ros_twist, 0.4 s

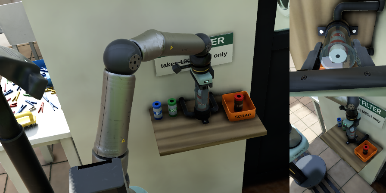R 356 -374 99, 0 0 -100, 100 6 0, 53. Camera -626 -105 952, 77 -5 -63, -16 -98 -13

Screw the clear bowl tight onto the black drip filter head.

twist: {linear: {x: 0.002, y: -0.001, z: -0.001}, angular: {x: -0.01, y: 0.01, z: -0.01}}
gripper: {position: 0.066}
